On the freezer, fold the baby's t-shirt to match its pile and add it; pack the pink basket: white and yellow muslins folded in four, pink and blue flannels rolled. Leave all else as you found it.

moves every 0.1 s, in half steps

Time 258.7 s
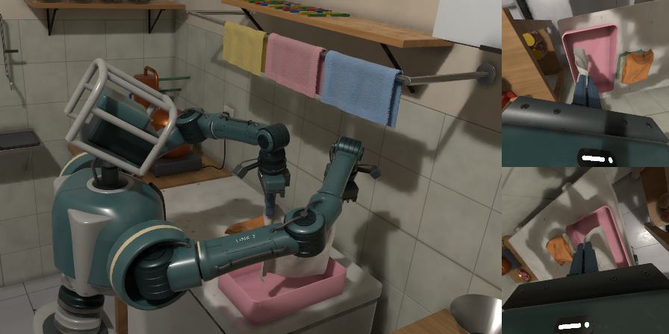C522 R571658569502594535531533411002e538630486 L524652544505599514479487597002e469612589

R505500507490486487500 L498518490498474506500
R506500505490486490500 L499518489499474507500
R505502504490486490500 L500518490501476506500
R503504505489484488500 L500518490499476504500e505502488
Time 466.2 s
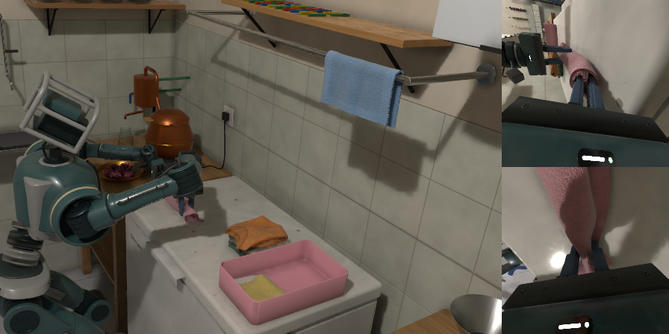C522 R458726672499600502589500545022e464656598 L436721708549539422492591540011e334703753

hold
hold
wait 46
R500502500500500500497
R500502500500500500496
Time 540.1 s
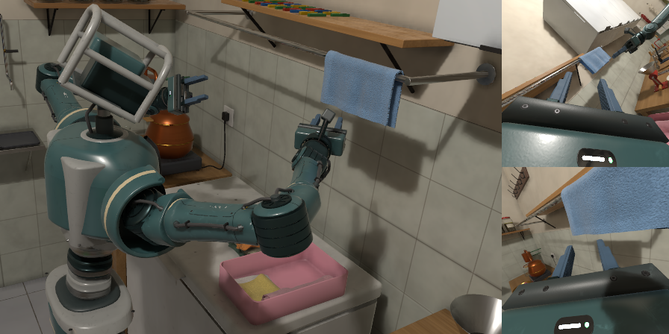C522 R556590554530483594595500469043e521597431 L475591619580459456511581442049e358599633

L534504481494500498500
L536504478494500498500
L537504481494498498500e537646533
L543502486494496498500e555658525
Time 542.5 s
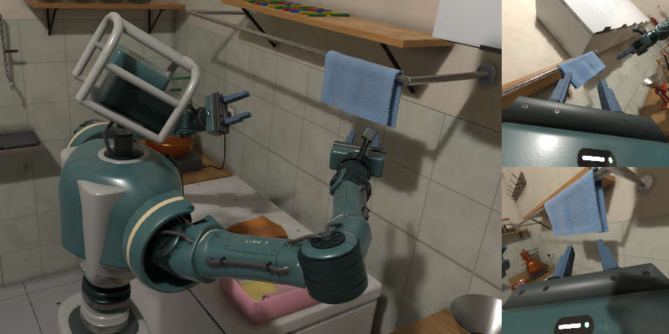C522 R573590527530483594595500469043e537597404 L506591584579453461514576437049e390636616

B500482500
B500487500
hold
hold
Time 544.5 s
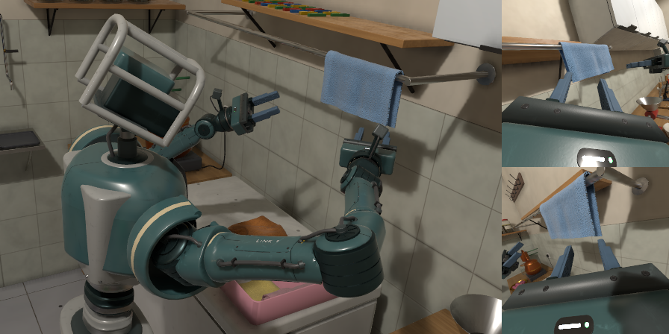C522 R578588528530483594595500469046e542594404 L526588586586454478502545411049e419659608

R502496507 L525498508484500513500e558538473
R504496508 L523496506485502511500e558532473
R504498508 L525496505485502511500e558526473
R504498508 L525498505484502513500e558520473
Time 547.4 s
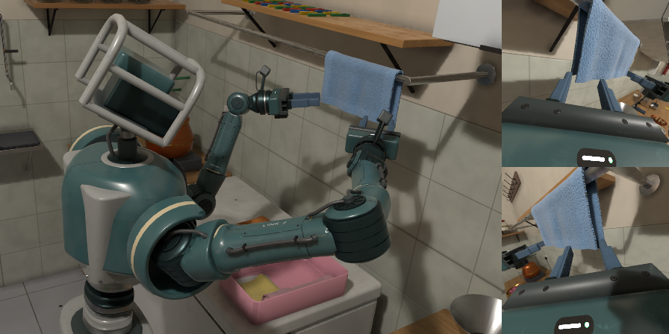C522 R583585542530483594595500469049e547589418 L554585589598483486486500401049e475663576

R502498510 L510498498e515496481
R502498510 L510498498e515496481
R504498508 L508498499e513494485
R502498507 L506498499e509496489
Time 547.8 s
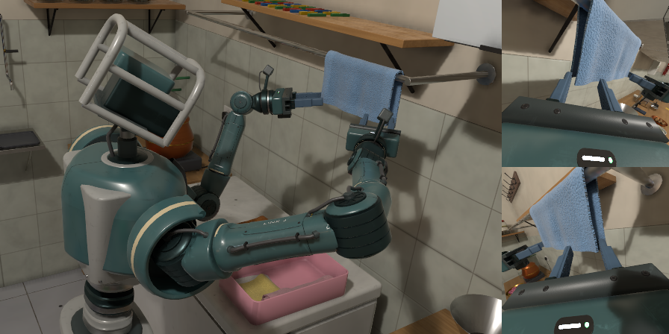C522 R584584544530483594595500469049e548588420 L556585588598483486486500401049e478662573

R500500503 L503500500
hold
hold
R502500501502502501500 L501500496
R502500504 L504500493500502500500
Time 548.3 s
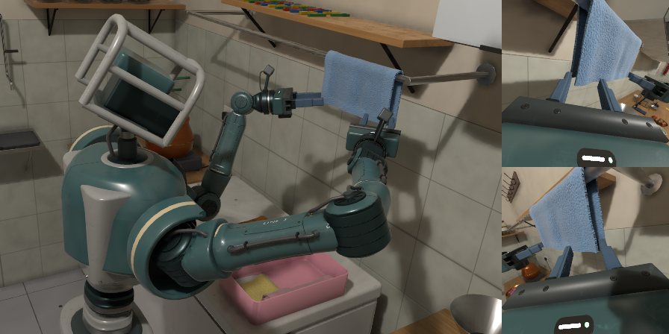C522 R584584544531482593595500468049e547588421 L556585588598483486486500401049e478662572

R501498506 L505500494
R502498507 L505500494
R502498507 L507500495
R502500507 L508500496
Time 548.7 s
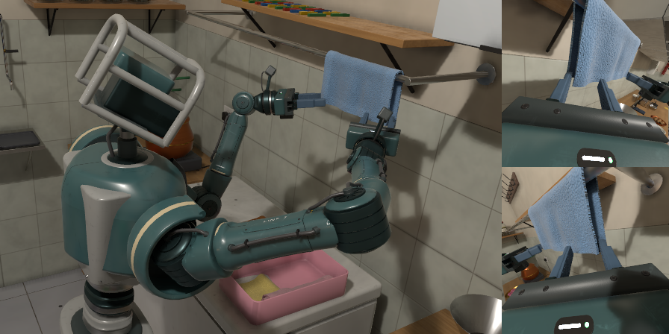C522 R584584546531482593595500468049e548588422 L557585586597483485485500401049e479662571

R502500507 L508498499
R502498507 L508498499
R502498507 L508498499
R502500507 L507498498
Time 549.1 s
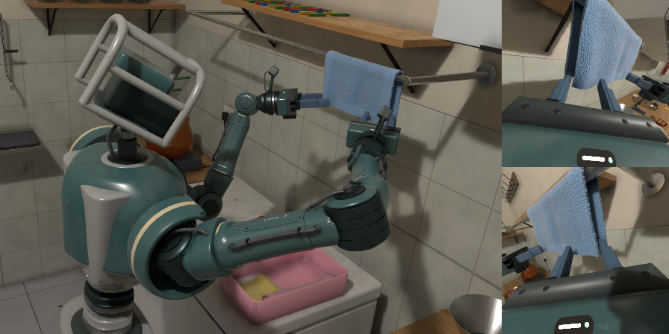C522 R585584547531482593595500468049e548587424 L559584586597483485485500401049e480661571

R502500504 L504498498
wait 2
L500500500
hold
L502500501
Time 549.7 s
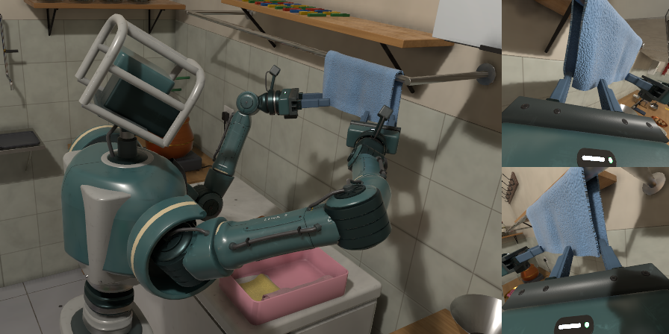C522 R585584548531482593595500468049e548587424 L560584586597483485485500401049e480661571

L502500504
L501500506
L501500506498498499500
L502500507
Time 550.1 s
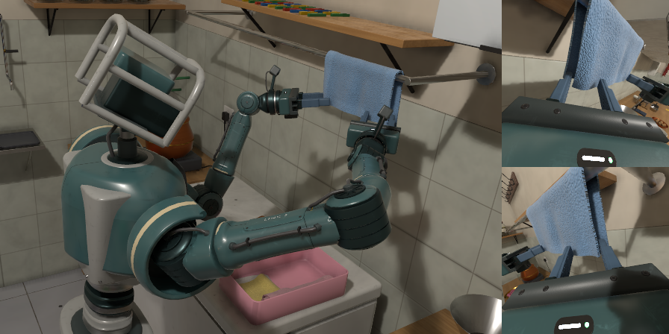C522 R585584548531482593595500468049e548587424 L560584587597482486486500401049e480660571

hold
hold
hold
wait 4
L502500501
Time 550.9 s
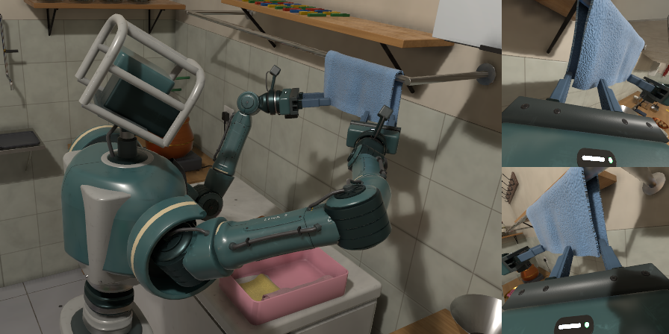C522 R585584548531482593595500468049e548587424 L560584587597482486486500401049e480660571

L500500503
L500500503
L501500506500500503500
hold
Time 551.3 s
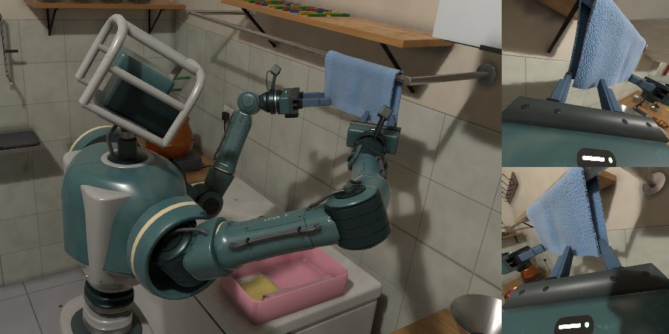C522 R585584548531482593595500468049e548587424 L560584588598483486486500401049e480660571

L499500504
L500500503
L500500503
hold
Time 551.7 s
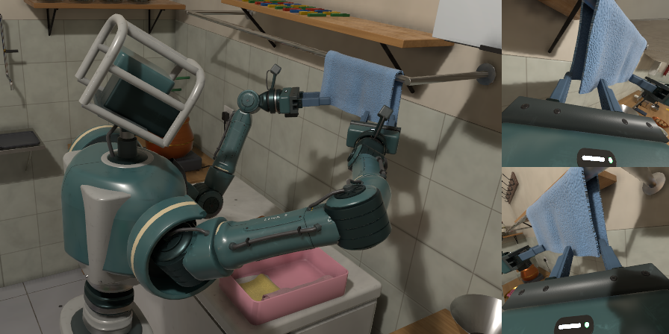C522 R585584548531482593595500468049e548587424 L560584589598483486486500401049e480660572

hold
hold
hold
hold
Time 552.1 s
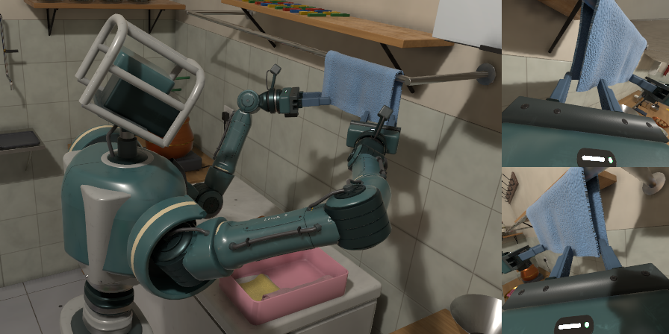C522 R585584548531482593595500468049e548587424 L560584589598483486486500401049e480660572

hold
hold
hold
hold
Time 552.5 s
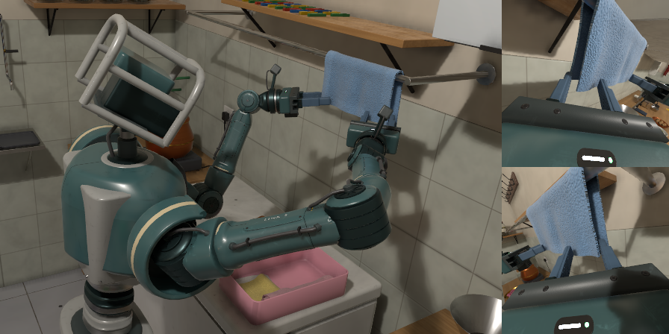C522 R585584548531482593595500468049e548587424 L560584589598483486486500401049e480660572

hold
hold
hold
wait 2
R500500500500500500494 L500500500500500500494
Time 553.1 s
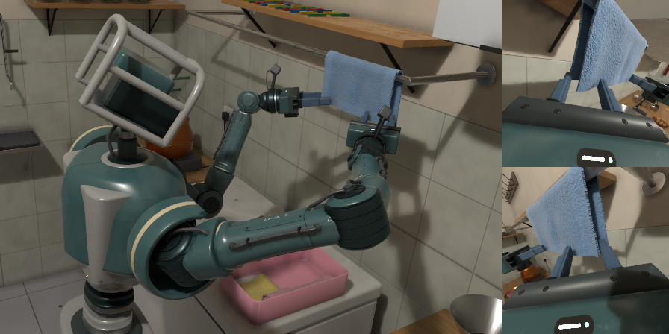C522 R585584548531482593595500468049e548587424 L560584589598483486486500401049e480660572

R500500500500500500488 L502500501500500500488
R503500500
R503500500499500502495 L500500500501500498494
hold
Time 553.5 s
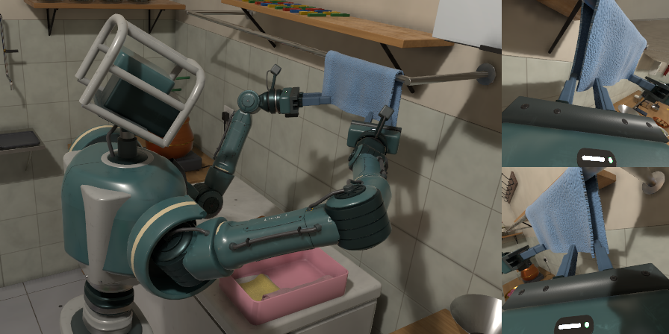C522 R585584548531483593595501468032e548587424 L560584589598483486486500401031e480660572

R500500500500498500494 L500500500500500500493
R500500500
R501500498498500499494 L500500500500500500495
hold
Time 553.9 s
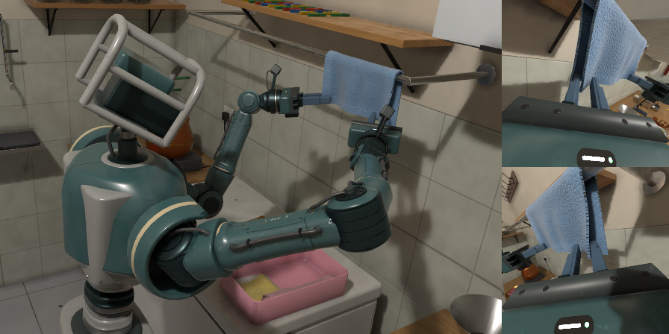C522 R585584547531483594595500469020e548588424 L560584589598483486486500401019e480660572

R500500500500500500494 L499500502500500500494
Re506512499
R503500500
hold
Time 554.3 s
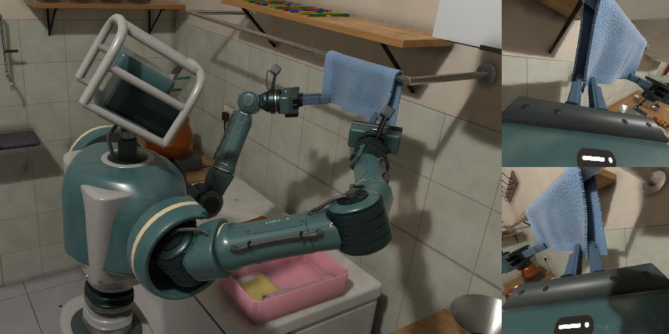C522 R586584548531483594595501469014e549589424 L560584589598483486486500401013e480660572

hold
R500500500500500500497 L500500500500500500497
hold
hold
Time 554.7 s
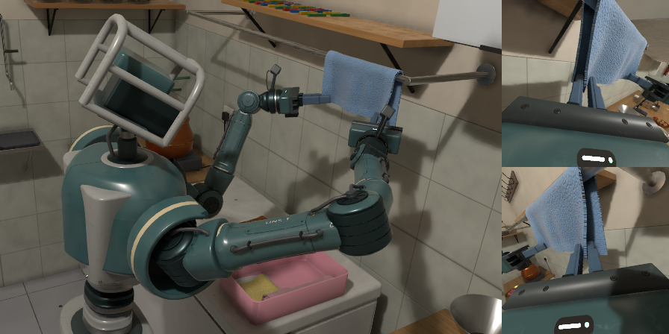C522 R586584548531483594595500469011e549589424 L560584589598483486486500401010e480660572

hold
L500500500500500500497
hold
R500500500500500500497 L500500500500500500503
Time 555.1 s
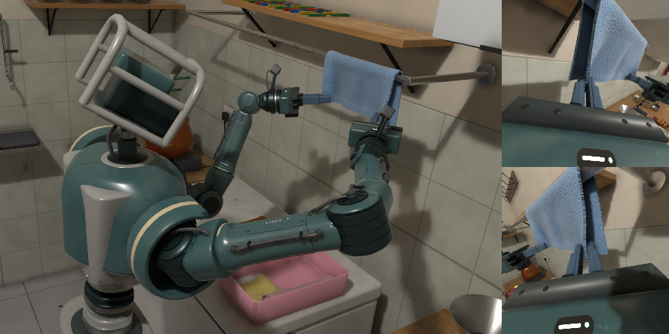C522 R586584548531483594595500469011e549589424 L560584589598483486486500401005e480660572

hold
hold
R500500500500500500503
R500500500500500500497 L500500500500500500497
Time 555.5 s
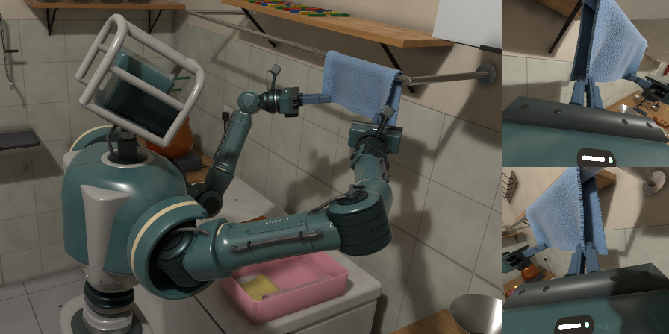C522 R586584548531483594595500469006e549589424 L560584589598483486486500401006e480660572

hold
hold
L500500500500500500504
R500500500 L500500500500500500495
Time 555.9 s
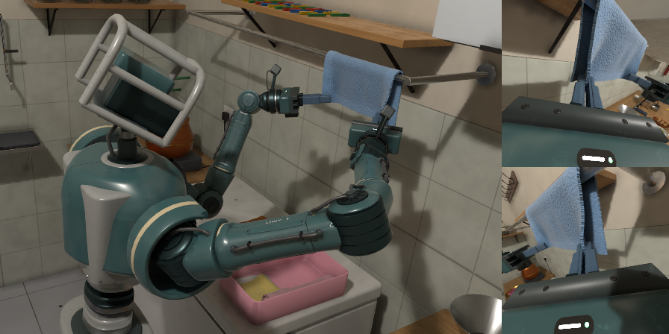C522 R586584548531483594595501469003e549589424 L560584589598483486486500401005e480660572

hold
hold
hold
hold
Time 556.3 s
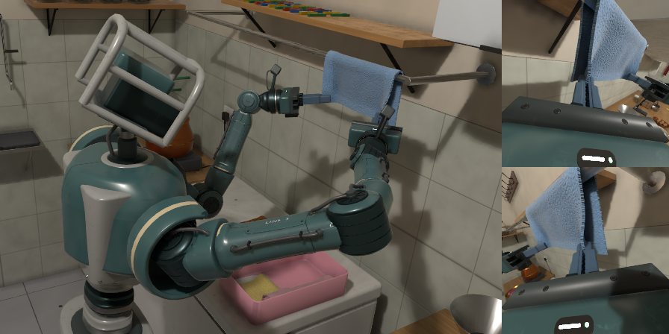C522 R585584548531483594595500469003e549589424 L560584589598483486486500401003e480660572

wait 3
R498500499500500497500 L497500500501500498500
R492502494500500487500 L493502496511502496500
R486504491498498477500 L485504493519502492500
R483506489499498473500 L480504489523502491500
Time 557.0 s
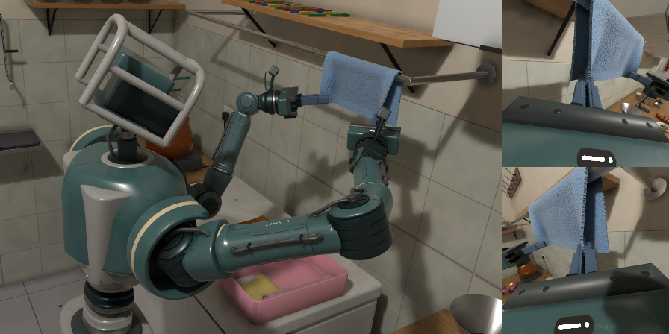C522 R584584547529481594595492469003e549591423 L559585588597481484485508401003e478661573

R482506488499498473500 L480506489525502489500
R483506489498498475500 L482508490526500490500
R482508490496500473500 L483506489526500490500
R483510489498500475500 L482508490523502491500
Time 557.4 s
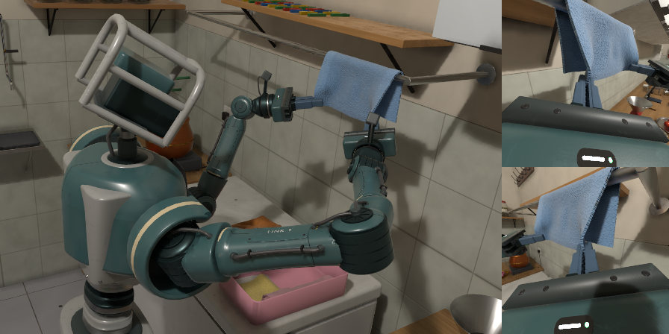C522 R581585545524478594592475471003e550595420 L555586586596478480486525404003e475665575

R483508489498498475500 L482508490523502491500
R483508489498498475500 L482508490525502492500
R485510487498498475500 L482510490525502492500
R485512490495498475500 L482510490525502492500
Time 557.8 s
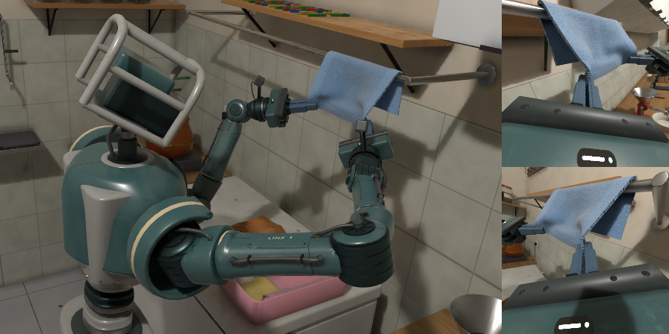C522 R576588542518475595585455473003e550599417 L551588583593476474487545412003e471668577

R485512490495498475500e497506487 L484512492525502492500
R485512487496498476500 L484512492525502492500
R485514487496498476500 L482514490525502492500
R486516489498496475500 L482516490524502493500
